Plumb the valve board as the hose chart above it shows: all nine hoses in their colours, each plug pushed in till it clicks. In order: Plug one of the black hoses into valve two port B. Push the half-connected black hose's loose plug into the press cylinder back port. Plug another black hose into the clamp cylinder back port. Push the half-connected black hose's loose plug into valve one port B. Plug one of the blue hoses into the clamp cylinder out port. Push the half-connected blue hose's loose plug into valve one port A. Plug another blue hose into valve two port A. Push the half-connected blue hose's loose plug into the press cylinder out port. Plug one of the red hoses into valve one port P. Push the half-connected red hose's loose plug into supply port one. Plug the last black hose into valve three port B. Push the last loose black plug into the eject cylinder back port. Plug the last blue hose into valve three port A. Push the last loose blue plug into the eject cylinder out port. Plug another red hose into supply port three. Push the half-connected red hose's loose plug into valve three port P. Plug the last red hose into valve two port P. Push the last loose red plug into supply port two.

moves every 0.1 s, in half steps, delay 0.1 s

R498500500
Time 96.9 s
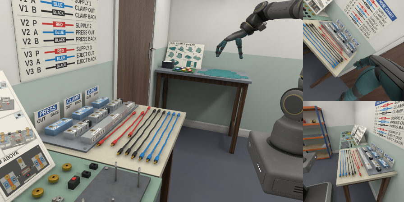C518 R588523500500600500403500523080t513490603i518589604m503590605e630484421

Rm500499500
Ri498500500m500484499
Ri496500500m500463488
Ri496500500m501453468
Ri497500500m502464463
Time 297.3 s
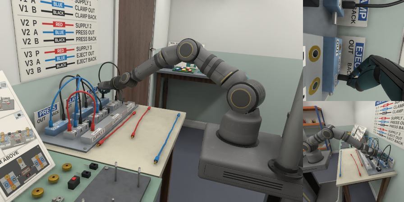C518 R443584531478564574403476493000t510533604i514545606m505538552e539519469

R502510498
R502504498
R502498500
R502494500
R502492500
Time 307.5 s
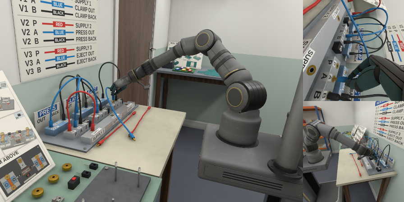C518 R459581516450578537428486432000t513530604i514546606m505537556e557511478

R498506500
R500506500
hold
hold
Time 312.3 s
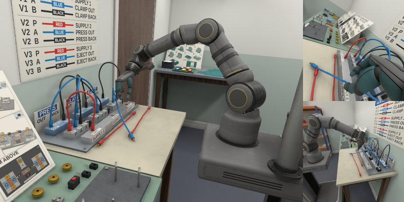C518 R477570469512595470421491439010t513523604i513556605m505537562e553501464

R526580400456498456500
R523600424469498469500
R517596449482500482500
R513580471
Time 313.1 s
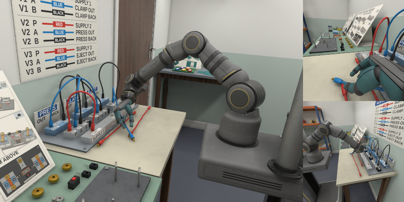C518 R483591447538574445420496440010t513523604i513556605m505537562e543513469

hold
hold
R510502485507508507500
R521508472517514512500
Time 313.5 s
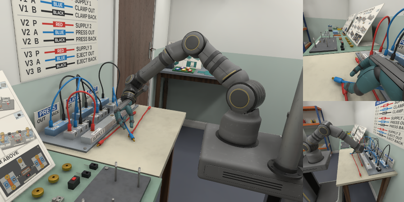C518 R483591447538574445420496440010t513523604i513556605m505537562e543513469

R528512462523520514500
R530518463525522514500
R525522470519518512500
R518524478t500502500i500498500
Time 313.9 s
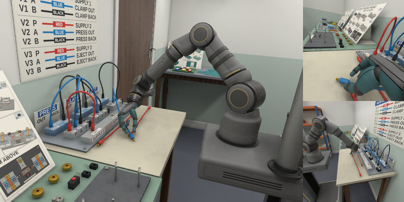C518 R487594442527583450414497448010t513523604i513556605m505537562e549505465

R511522487t500504500i500496500
R505516492i500496500
R503510494t500503500i500495500
R500506498t500503500i500495500
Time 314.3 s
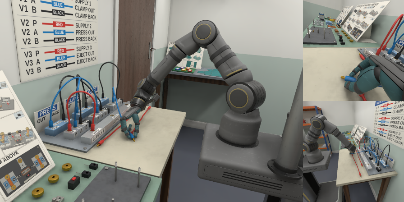C518 R488597439523585453413496451005t513526604i513552605m505536562e551502464

Rt500503500i500495500
R504502502500498498500t500501500i500497499
R519492508496492498500t500506498i501493497m500500499
R536484518492486495500t501511496i502488495m500500497
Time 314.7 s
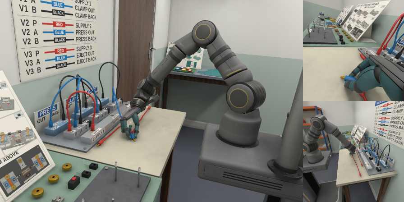C518 R489598439524585453413497450003t513528604i513550606m505537562e550503464

R546492523490482495500i502490496
R544508522491482493500t501506498i501495498
R531514515492486495500t500501500i500498500m500500501
Rt500499500i500501500m500500502
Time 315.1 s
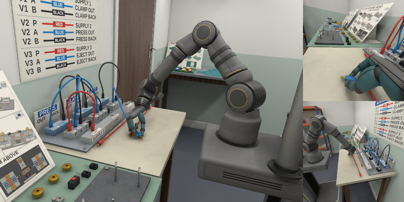C518 R496597442530582451418497443002t513528604i514549605m505537559e551503466

Rt500498500i500501500
Rt500497500i500502499
Rt500496500
Ri499502500
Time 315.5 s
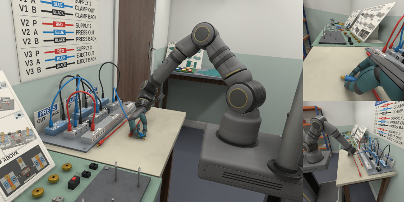C518 R497598443532581451419496441005t513526604i513551605m505537561e551504467

Rt499496500
Rt499497501
R500496504
R495490508
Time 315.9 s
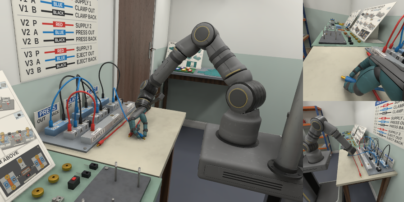C518 R497598443532581451419496441008t513524604i513553605m505537561e551504467

R488480517
R481474526t499501500i500502500
R477470532m500500501
R479472532t500501500
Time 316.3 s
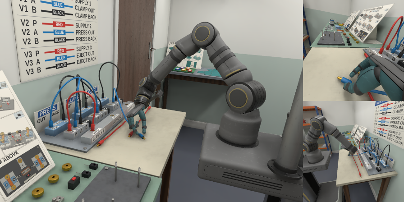C518 R495595446532581451419496441010t512523605i513553605m505537561e551504467

R484480525
hold
hold
hold
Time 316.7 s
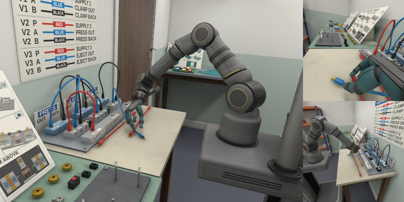C518 R493592449532581451419496441010t512523605i513554605m505537562e551504467

R500500500
hold
R500506500494500495500
R502516502485502489500
R502526502476502482500
R502530502470504477500
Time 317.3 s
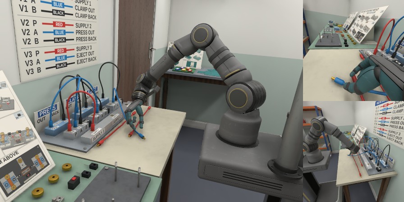C518 R493592449534579449419496441010t512523605i513554605m505537562e550506468

R504530498472502479500
R507526491
R509522487t500506500i500496500
R509516487
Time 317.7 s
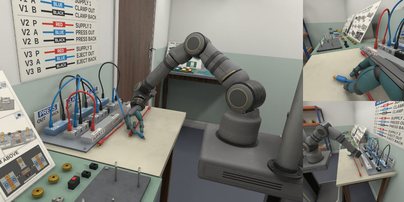C518 R493597449541566437418497443010t512523605i513554605m505537562e546514473

R507510491t500506500i500496500
R505508494t499505500i501496500
R502508496t498505500i501496500
Rt498505499i501496500
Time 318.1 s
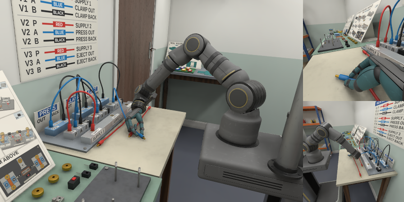C518 R495598447541565436418496443001t515529605i513550605m505537562e546515473

Ri500496499
Rt498512496i501489496m500500498
R502504498t499519493i502482493m500500497
R502498500t499520492i503481492
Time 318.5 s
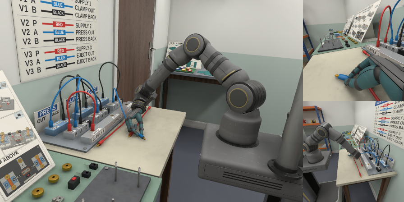C518 R494598447541565436418496443000t515531605i514548605m505537562e546515473

R502484500t500517493i503483493m500500497
R502462500t499512496i502488496
R500454500t498508497i500493497m500500497
R500466500
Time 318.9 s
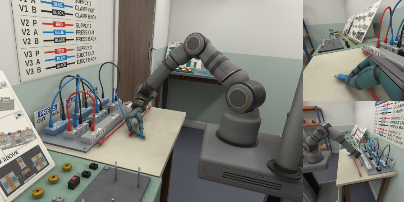C518 R495596447541565437418497443000t516532605i514548606m505537558e546513472

hold
Ri501492498
hold
hold
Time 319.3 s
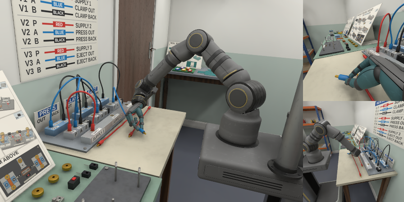C518 R495592447541565437418497443000t515532605i513549605m506537556e548511471

R500460504502502502500
R497422510506502503500
R491382527517504510500
R485368547531506515500
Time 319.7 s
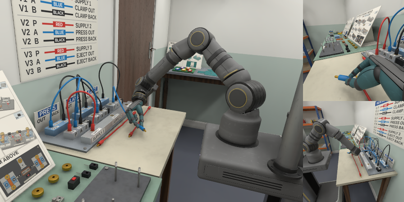C518 R494587447540566437418497443000t514532605i513548606m506537556e550508470

R477376574544510524500
R471398596555512529500
R461426613561514532500m500500501
R452448620565514534500
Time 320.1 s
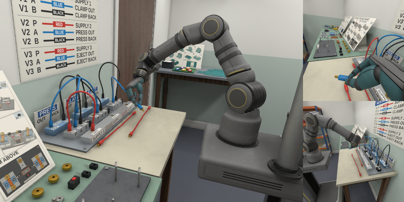C518 R491569458529582451415499447000t514532605i513548606m506537556e558496461

R440466623565514534500
R428478622565514536500
R414488616567516537500
R403496613567516537500
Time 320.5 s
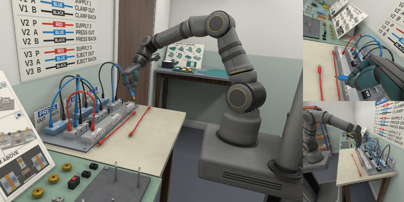C518 R482562478510598482411501454000t514532605i513548606m506537557e560494459

R389502606567516535500
R378510599567516535500m500500501
R367518590569514537500
R364528579567514537500
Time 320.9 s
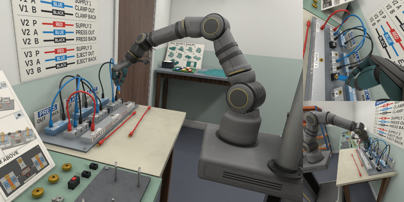C518 R465562497491598519408499462000t514532605i513548606m506537557e556497460

R373546564559512532500
R391564550550510527500
R425570529534508519500
R456564514
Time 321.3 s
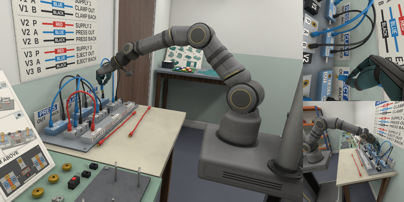C518 R444568510478584550406495467000t514532605i513548606m506537558e545506462

R482544504
hold
hold
Rm500500499
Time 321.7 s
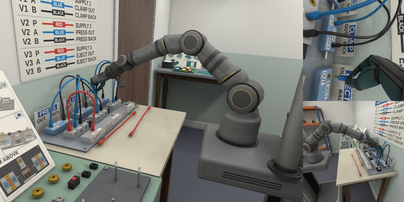C518 R439575512475578557405493469000t514532605i513548606m506537558e540511463

hold
Rm500500498
hold
R500500500
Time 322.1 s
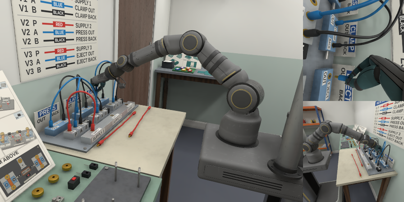C518 R439576512475578557405493469000t514532605i513548606m506537556e540511463

R500502500
R504512498
R506520499
R504522498
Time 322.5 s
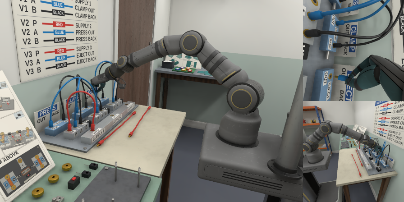C518 R439577512475578557405493469000t514532605i513548606m506537556e540511463

R500518502
R496514504
R493510507
R491508507
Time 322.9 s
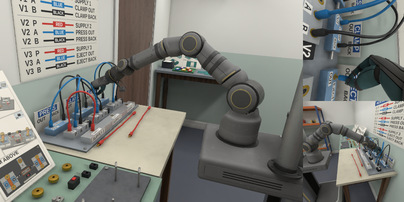C518 R439580512475578557405493469000t514532605i513548606m506537556e540513465

R491508505
R496508504
R500506500
hold
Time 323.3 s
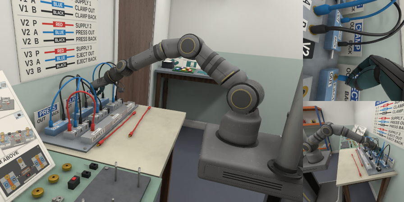C518 R438581513475578557405493469000t514532604i513548606m506537556e539515465

hold
hold
hold
Rm500500501
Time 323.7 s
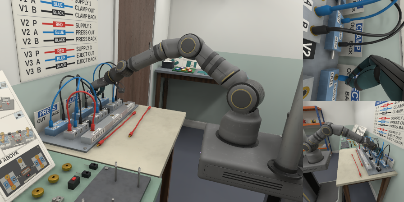C518 R438581512475578558405493469000t514532604i513548606m506537556e539514465

hold
R500504502
R500510504m500500501
R502514504
R502518504
R504522502
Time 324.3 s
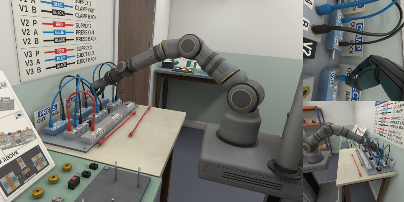C518 R438582513475578558405493469000t514533604i513548606m506537557e539515465

R504522500
R504526498498498498500
R504528500
R502528500
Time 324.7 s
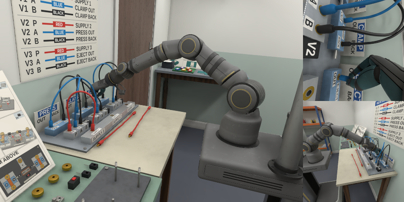C518 R438584513474578558405492468000t511533604i513549606m506537557e539515466

R502526502498500498500
hold
hold
hold
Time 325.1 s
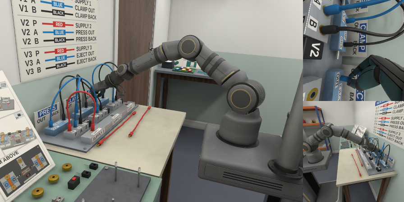C518 R438585512474578557405492468000t510534604i513550606m506537557e539516467

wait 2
R502510504
R502502504
R502498504
R502494504
R502494504
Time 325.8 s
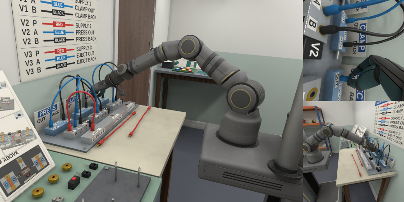C518 R438585512475578557405493468000t510534604i513550606m506537557e539516467

R502494502m500500501
Rt502503499i501494498m500500502
R506490499t501495500i500501499m500499503
R521468490501496494500t501490500i500505499m500499503
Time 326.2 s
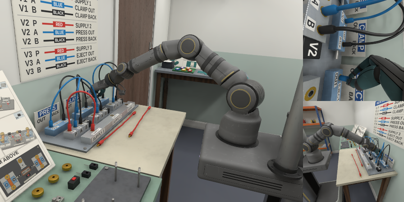C518 R438584512475578557405493468000t512534604i513549606m506537558e539515467

R538440478503488488500t500490501i499506500m500500502
R552422461508474475500i500506500m500500502e536432461
R559422449512462463500i500503500m500501501e534434455
R560436445513452453500t500499500i500501500e526448458
